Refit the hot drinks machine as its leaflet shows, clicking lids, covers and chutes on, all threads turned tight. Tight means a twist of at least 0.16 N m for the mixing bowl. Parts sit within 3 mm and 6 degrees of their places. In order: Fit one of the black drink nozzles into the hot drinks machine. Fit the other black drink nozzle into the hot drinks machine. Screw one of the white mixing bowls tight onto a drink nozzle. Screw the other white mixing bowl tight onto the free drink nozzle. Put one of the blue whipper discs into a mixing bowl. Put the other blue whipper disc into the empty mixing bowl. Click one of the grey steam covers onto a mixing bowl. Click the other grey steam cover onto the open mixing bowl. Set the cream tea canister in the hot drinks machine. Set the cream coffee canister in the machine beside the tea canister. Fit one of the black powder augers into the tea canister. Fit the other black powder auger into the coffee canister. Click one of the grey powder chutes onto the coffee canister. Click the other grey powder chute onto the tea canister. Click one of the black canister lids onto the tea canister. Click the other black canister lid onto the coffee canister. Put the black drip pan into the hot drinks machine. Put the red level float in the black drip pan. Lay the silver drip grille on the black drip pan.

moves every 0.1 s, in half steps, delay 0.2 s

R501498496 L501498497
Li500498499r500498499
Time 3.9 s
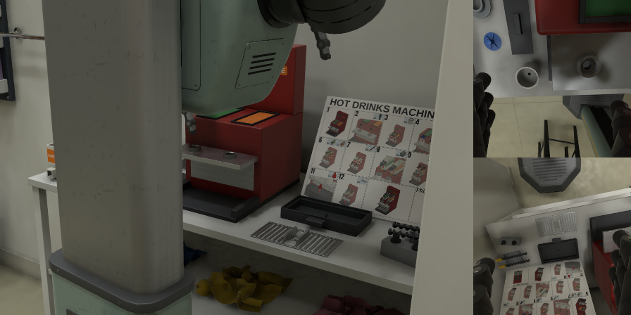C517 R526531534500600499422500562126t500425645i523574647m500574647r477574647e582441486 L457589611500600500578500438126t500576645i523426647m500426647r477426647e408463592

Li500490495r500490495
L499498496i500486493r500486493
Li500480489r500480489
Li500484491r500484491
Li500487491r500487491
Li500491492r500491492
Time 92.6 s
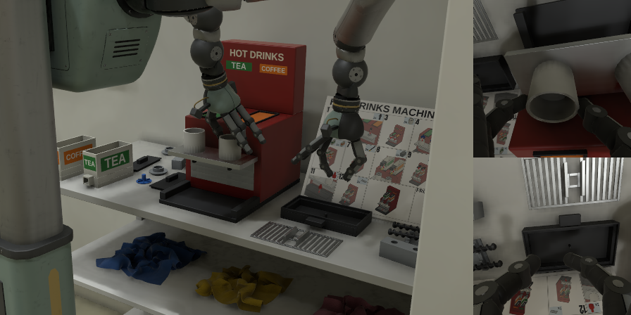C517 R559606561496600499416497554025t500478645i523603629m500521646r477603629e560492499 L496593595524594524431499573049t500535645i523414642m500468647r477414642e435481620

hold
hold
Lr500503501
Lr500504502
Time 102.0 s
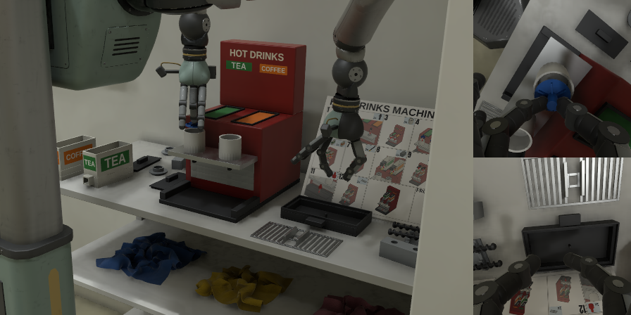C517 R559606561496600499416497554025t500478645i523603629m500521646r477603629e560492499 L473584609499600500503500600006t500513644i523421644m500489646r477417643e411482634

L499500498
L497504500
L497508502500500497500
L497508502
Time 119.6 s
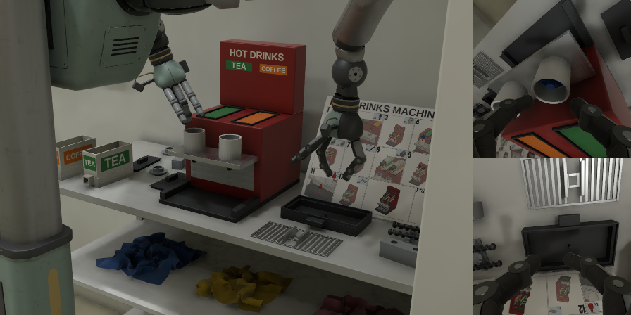C517 R559606561496600499416497554025t500478645i523603629m500521646r477603629e560492500 L463583616534594499465514593043t500531645i523400632m500470647r477403634e371488641

L437500613490462517500i500499499r500497497e468494494
L439504611490462517500r500497497
L444526608492458519500r500497498
L454552595494454519500i500498498
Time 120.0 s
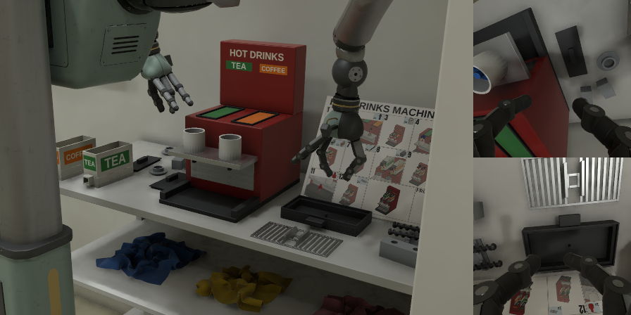C517 R559606561496600499416497554025t500478645i523603629m500521646r477603629e560492500 L448584640523597500438515577045t500532645i523398630m500470647r477401633e361487639

L473586570494454519500r500496497
L495610544496456518500r500498498e580548513
L508624527499458516500
L512618516501464514500
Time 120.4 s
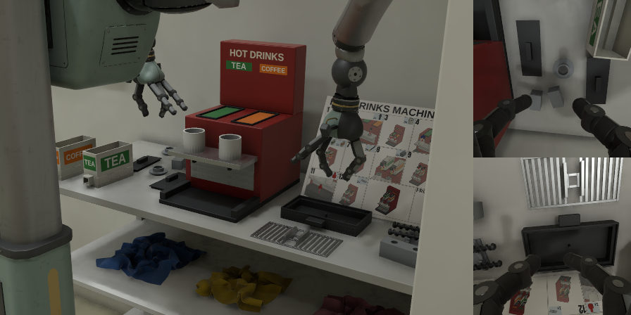C517 R559606561497600499416498554025t500478645i523603629m500521646r477603629e560492500 L440595658511599499417509555045t500532645i523400631m500469647r477399630e367492640

L508598504502476509500r500498498
L504572499502488503500r500497497
L499538498
L499510498
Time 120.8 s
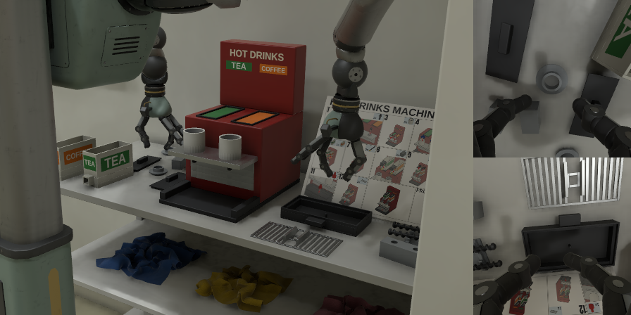C517 R559606561496600499416497554025t500478645i523603629m500521646r477603629e560492499 L441620662500600499405500531045t500532645i523399631m500469647r477400632e383505641

Lr500496497
L499498498500500500500
Lr500497497
L500502497r500499499
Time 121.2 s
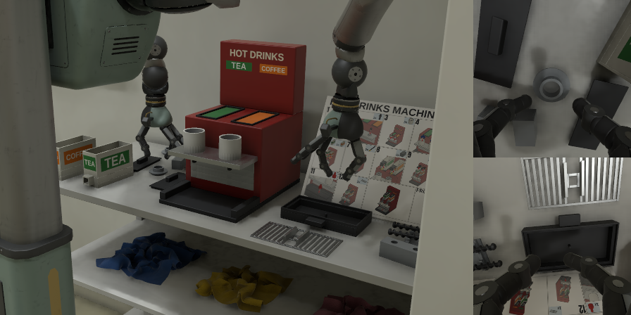C517 R559606561497600499416497554025t500478645i523603629m500521646r477603629e560492499 L441625662500600500404500529045t500532645i523399631m500469647r477400631e385509641

L502520499
L500540500t500499500i500498498m500502500
L500546500t500495500m500505500
L502536499e525522494
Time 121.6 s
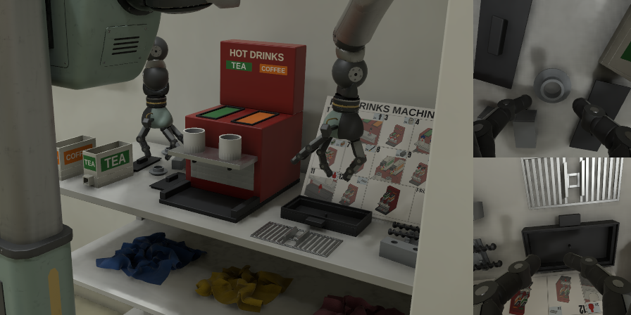C517 R559606561496600499416497554025t500478645i523603629m500521646r477603629e560492499 L442627663500600500404500529045t500532645i523399631m500469647r477397628e386510640

L499520498t500495500m500505500
Lt500495500m500505500
Lt500495500m500505500
Lt500499500m500501500
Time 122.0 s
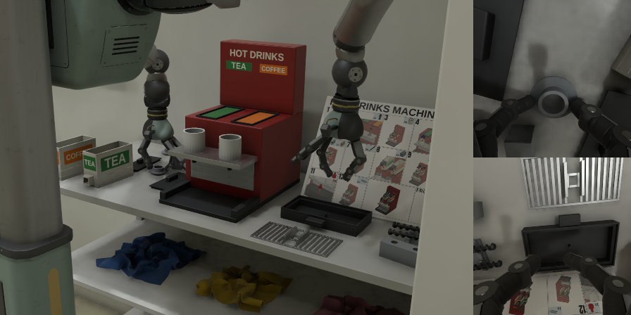C517 R559606561496600499416497554025t500478645i523603629m500521646r477603629e560492499 L442635663500600499404500529036t500528645i523400631m500474646r477397629e389514639

Lt500492498i500499499m500512496r500503503
Lt500485495i500502502m500522491r500506505
Lt500479492i500505504m500530487r500506505
Li500507505m500527488r500506505
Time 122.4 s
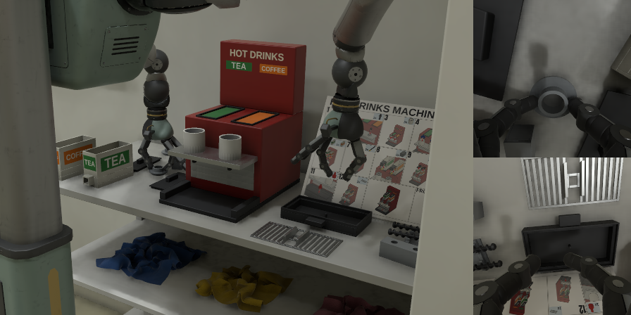C517 R559606561496600499416497554025t500478645i523603629m500521646r477603629e560492499 L442635663500600500404500529031t500526645i523400631m500477646r477397629e389514639

L498494497t500477491i500507505m500528488r500506505
L498468494500502500500i500507505r500506505
L496438488500508500500i500507504m500527489r500507505
L491418464500526500500i500507504
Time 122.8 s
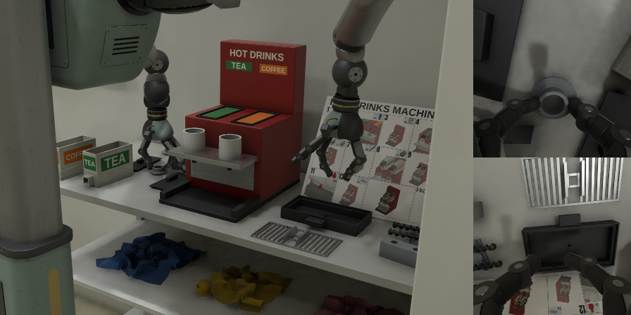C517 R559606561496600499416497554025t500478645i523603629m500521646r477603629e560492499 L442635662500600500404500529028t500526645i523407637m500480645r477404635e389514639

L483410438500544500500
L480404420500556500500i500506503r500503502e460432507
L478402414500562500500i500506503r500504502e461428502
L478402414498562501500
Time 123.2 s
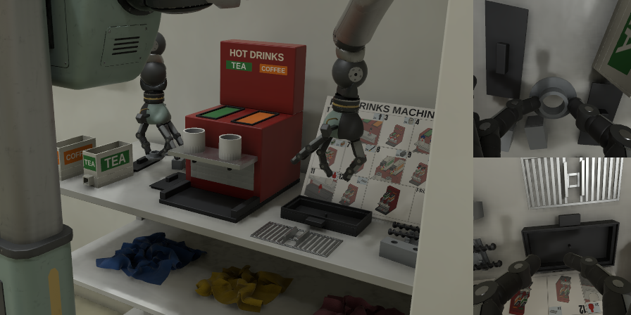C517 R559606561496600499416497554025t500478645i523603629m500521646r477603629e560492499 L440616653500600500414500552028t500526645i523415641m500480645r477411640e378500642

L478402414498560501500i500505502
L481400414498560501500r500503502
L487404412498560501500r500504502
L519424413498550501500e536452495
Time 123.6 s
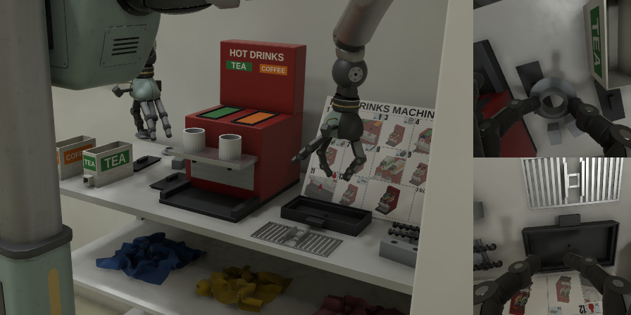C517 R559606561496600499416497554025t500478645i523603629m500521646r477603629e560492499 L435595634500600500446500584028t500526645i523421644m500480645r477415642e369487640

L559448415500534503500e589460498
L594472429500518503500e622478496
L617490446r500502501e632492488
L625500463e630500480
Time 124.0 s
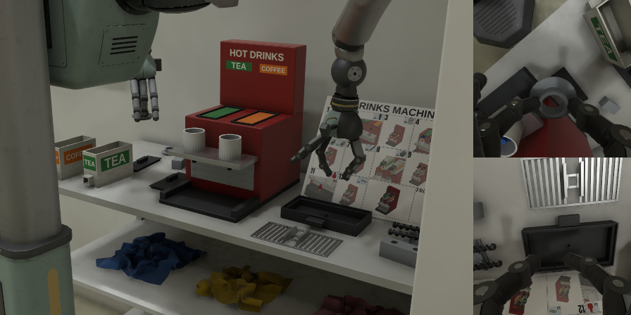C517 R558605561497600499416498554025t500478645i523603629m500521646r477603629e560492500 L443580617500600501477499597028t500526645i523422645m500480645r477419644e384478640

L616502475499500498500e615508473
L582512483e583516477
L543524490e548520487
L516518498
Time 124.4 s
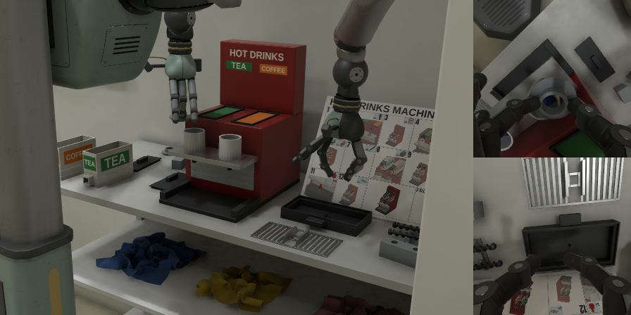C517 R559606561496600499416497554025t500478645i523603629m500521646r477603629e560492500 L467580610499600500477499597028t500526645i523422645m500480645r477420645e405478636

hold
hold
hold
L496510501501500502500
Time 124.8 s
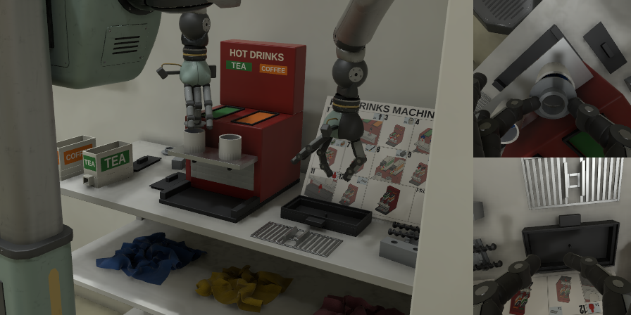C517 R559606561496600499416497554025t500478645i523603629m500521646r477603629e560492500 L473584609499600500477500597028t500526645i523422645m500480645r477421645e411481634

L496522501
L496526501
L496522501
L497522500502500499500
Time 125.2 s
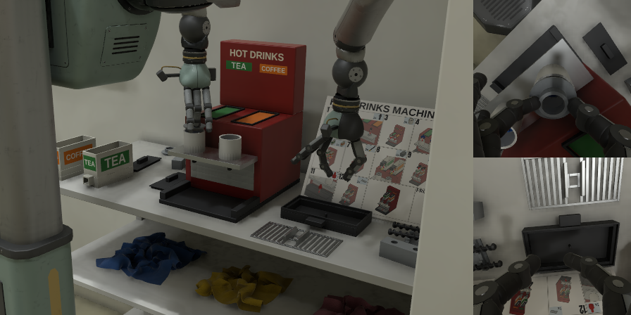C517 R559606561496600499416497554025t500478645i523603629m500521646r477603629e560492500 L473586609499600501478499597028t500526645i523422645m500480645r477421645e412482634

L496526498
L497526500t500478492m500528489r500501500
hold
hold
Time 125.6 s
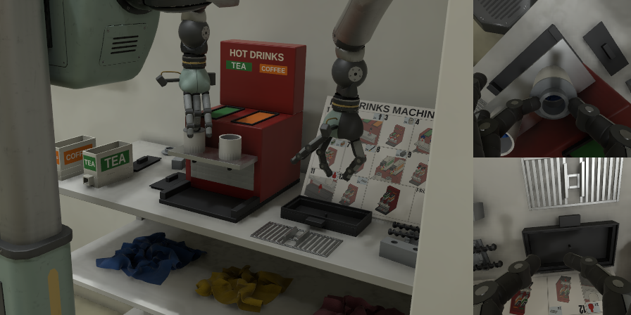C517 R559605561497600500416497554025t500478645i523603629m500521646r477603629e560492500 L473589609499600502477498597028t500527645i523422645m500481644r477421645e413484634

hold
L497508500
L496496498500500500500
L496492498
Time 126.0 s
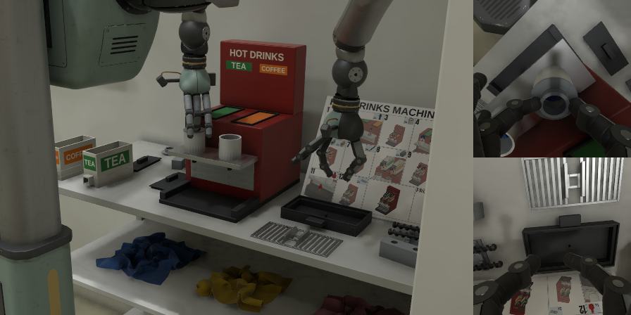C517 R559606561496600499416497554025t500478645i523603629m500521646r477603629e560492500 L473589609499600502478498597028t500527645i523422645m500481644r477422645e413484634

hold
hold
hold
L497496500t500482494m500521492r500501500
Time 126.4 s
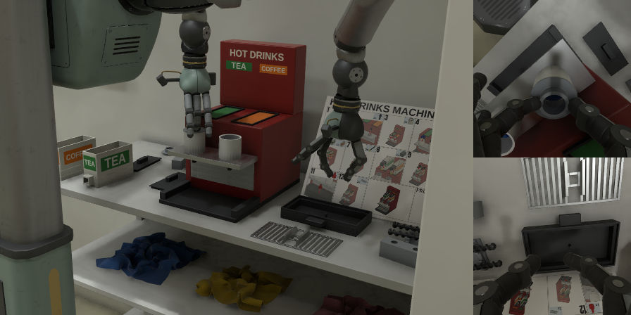C517 R559606562496600499416497554025t500478645i523603629m500521646r477603629e560492500 L473588609499600502478498597028t500527645i523422645m500481645r477422645e413484634

L497498500t500494499m500507498r500501500
Lt500501500m500499500r500499500
L497500500r500499500
L497500500t500501500m500499500
Lt500501500m500499500
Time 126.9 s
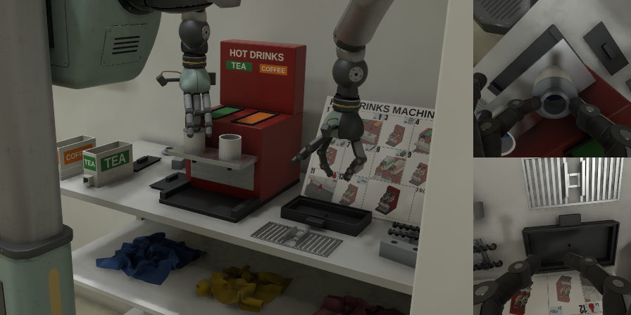C517 R559606561496600499416497554025t500478645i523603629m500521646r477603629e560492499 L473588609499600502478498597030t500528645i523422645m500480645r477421645e413484634

Lt500503500m500497500
Lt500505500i500492496m500492501r500492496
Li500486493m500490501r500486492
Lt500503500i500482490m500489502r500481488
Lt500500499i500484490m500489502r500487491
Li500488491m500490502r500489492
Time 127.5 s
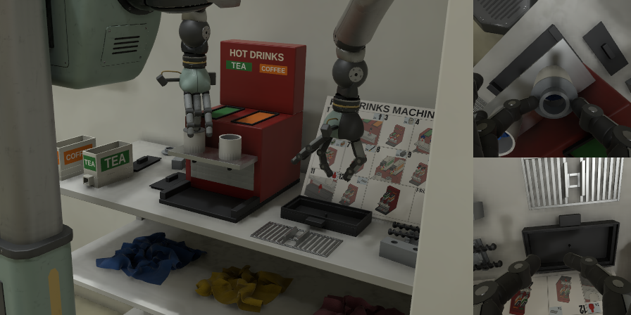C517 R559606561496600499416497554025t500478645i523603629m500521646r477603629e560492500 L473588609499600502478498597038t500532645i523416642m500476645r477416642e413484634

Lm500497501r500493494
Lt500499500i500496496m500503500
Li500497497
Li500497497
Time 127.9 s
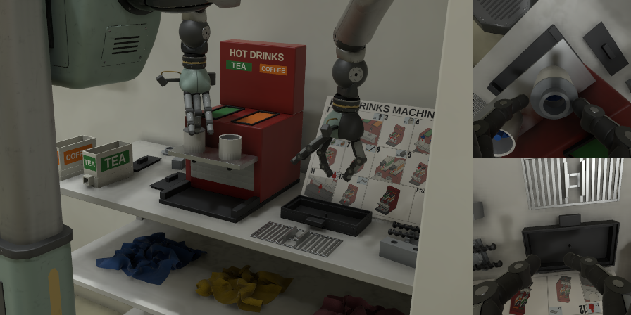C517 R559606561496600499416497554025t500478645i523603629m500521646r477603629e560492500 L473588609499600502478498597048t500532645i523400632m500466647r477399631e413484634

L496494501i500497498r500498498
L488472507
L472448519t500501500i500496497m500499500r500495496
L441450545i500498498e432466516
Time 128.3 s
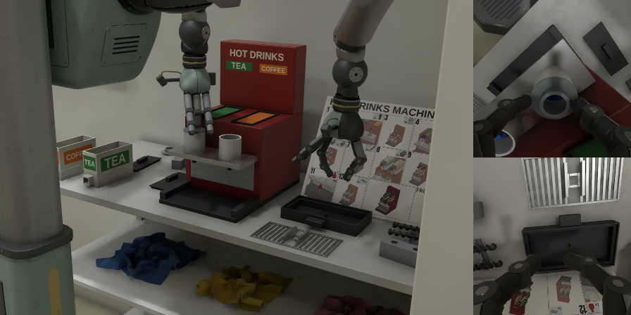C517 R559606561496600499416497554025t500478645i523603629m500521646r477603629e560492500 L472587609499600502478498597044t500531645i523400631m500470647r477403634e411482634

L417464573502498499500e401470522
L421478597503492498500t500501500
L440488616506486495500i500498498r500498498
L457496623508482494500
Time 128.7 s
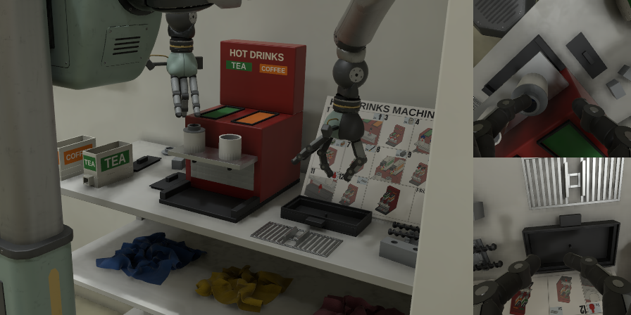C517 R559606561496600499416497554025t500478645i523603629m500521646r477603629e560492499 L462579618499600503477497597045t500532645i523399630m500469647r477399631e398477637

L468502624508480491500
L474518622512478489500r500498498e454516505
L472534619512474486500
L476552614512472483500r500497497
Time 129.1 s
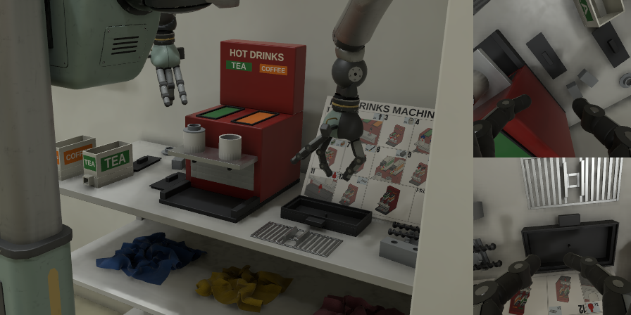C517 R559606561496600499416497554025t500478645i523603629m500521646r477603629e560492500 L451578648505600508463494593046t500532645i523400631m500469647r477399631e378479640

L478570607513468480500
L482580599513468480500
L486586594513468480500
L485590594513466478500e500560503
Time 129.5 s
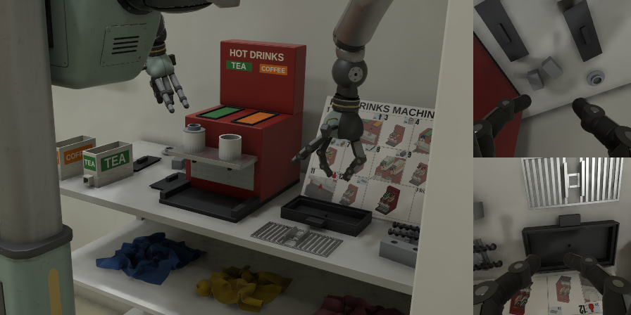C517 R559606561496600499416497554025t500478645i523603629m500521646r477603629e560492499 L446589671512598517445492583046t500532645i523399631m500469647r477399631e372486641

L486588591513466478500
L487584590513468478500
L490582583513470480500
L498574564509480486500
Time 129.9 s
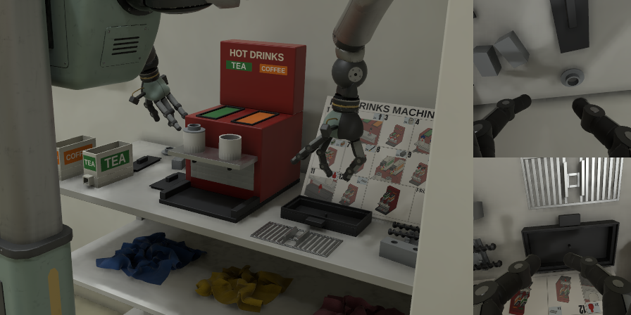C517 R559606561497600499416497554025t500478645i523603629m500521646r477603629e560492499 L442610695521592532423496564046t500532645i523399631m500469647r477399631e372503641

L509558538504490492500
L511532514
hold
hold
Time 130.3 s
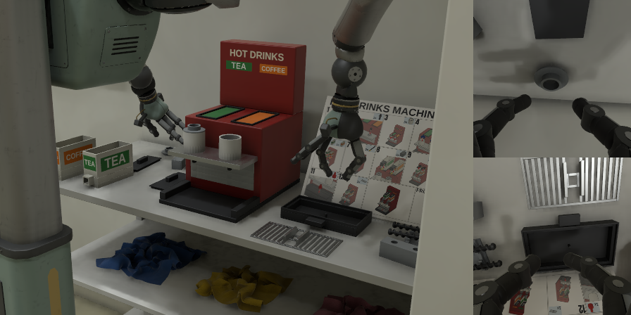C517 R559606562497600499416498554025t500478645i523603629m500521646r477603629e560492499 L441625708524589539415500553046t500532645i523399631m500469647r477399631e378514640

L499496496502500499500
L500498497
hold
hold
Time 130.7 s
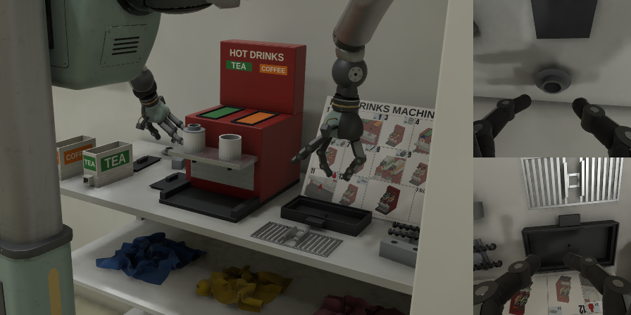C517 R559606561497600499416497554025t500478645i523603629m500521646r477603629e560492499 L442625707524589539415500553046t500532645i523399631m500469647r477399631e378514640

hold
hold
L500498497
hold
hold
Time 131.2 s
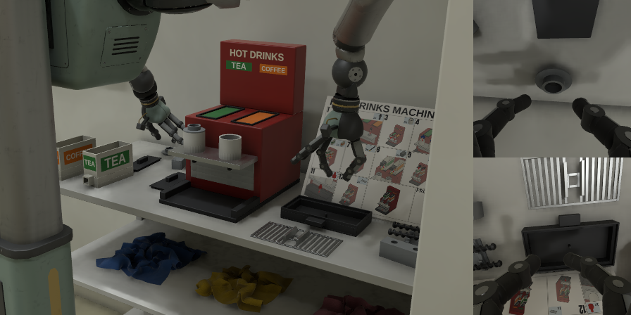C517 R559606561496600499416497554025t500478645i523603629m500521646r477603629e560492499 L442625707524589540415500553046t500532645i523399631m500469647r477399631e378514640

hold
L502510503
L506524511
L507530512
L507530512t500499500i500498498m500502500r500498498
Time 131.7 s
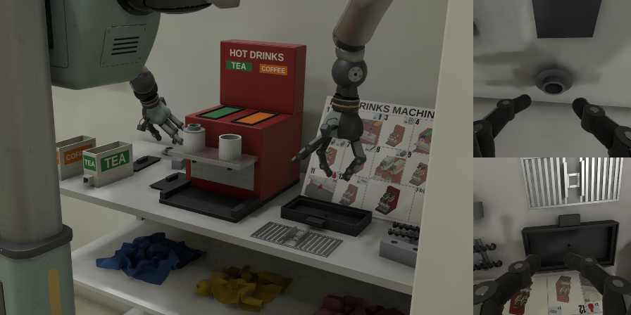C517 R559606561497600499416497554025t500478645i523603629m500521646r477603629e560492499 L443627708524589540415500553046t500532645i523399631m500469647r477399631e379515640

L507528510t500495500m500506500
L507524510
L502512506t500495500m500506500
Lt500495500m500506500
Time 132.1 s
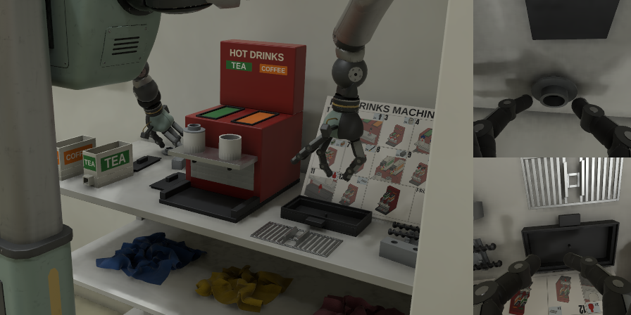C517 R559606561496600499416497554025t500478645i523603629m500521646r477603629e560492499 L445634711524589539415500553041t500530645i523400632m500472647r477400632e387522638

Lt500498500m500501500
L498498497t500494499i500498498m500511497r500498498
Lt500487496i500501501m500522492r500501501
Lt500480493i500504504m500531487r500504504
Li500507505r500506505
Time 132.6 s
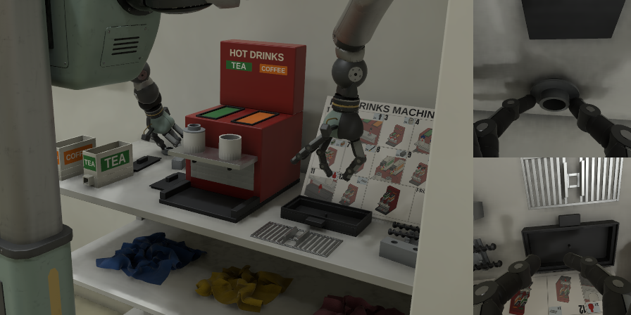C517 R559606561497600499416497554025t500478645i523603629m500521646r477603629e560492499 L445635712525589540415500553036t500528645i523401632m500474647r477401632e389524637

Li500507505m500532487r500507505
Lt500479493i500507505m500532486r500507505
Lt500479492i500507504
Lt500478492i500507504m500533485r500505503
L496498498i500506503r500504503
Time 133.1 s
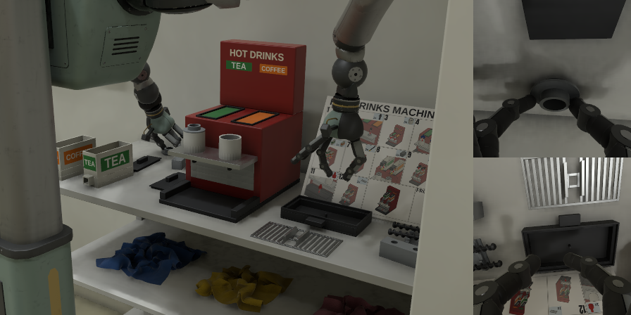C517 R559606561496600499416497554025t500478645i523603629m500521646r477603629e560492499 L445635712525589540415500553036t500528645i523409638m500474647r477409639e389524637

Li500506503r500504502
Li500506503r500503502
Li500506503r500501500
Lr500502501
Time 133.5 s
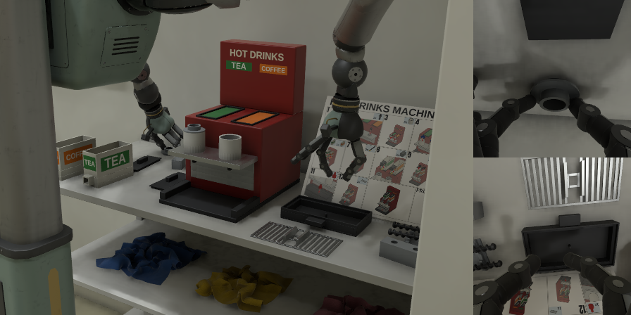C517 R559606561496600499416497554025t500478645i523603629m500521646r477603629e560492499 L445635712525589539415500553036t500528645i523416642m500474647r477413641e389524637

L499484496500502500500
L500458493r500503501
L503434478500510500500e468442517
L510422450500522500500
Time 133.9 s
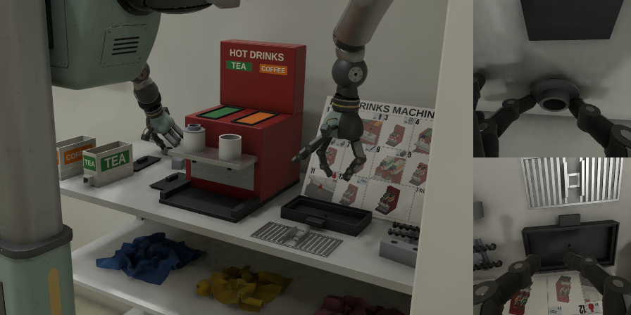C517 R559606561496600499416497554025t500478645i523603629m500521646r477603629e560492499 L445635712525589539416500554036t500528645i523421645m500474647r477416642e388523637

L516418428498532501500i500501500r500504502
L519418416498538501500
L522416413498540501500
L521418412498540501500
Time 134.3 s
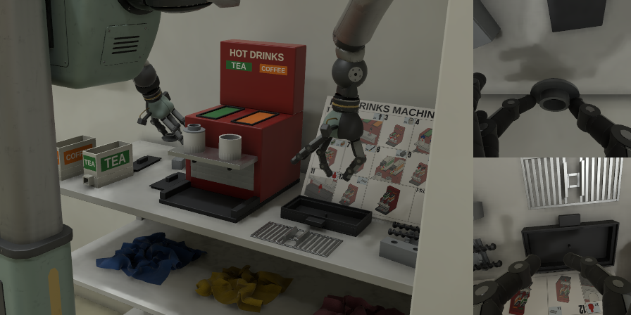C517 R559606561496600499416497554025t500478645i523603629m500521646r477603629e560492499 L447619702530589535424500565036t500528645i523422645m500474647r477418643e376509641

Re499500506 L522416413498542501500e469444499
L522416413497542502500e476444495
L523416410497542502500e481452494
L521420409498540501500e485458494
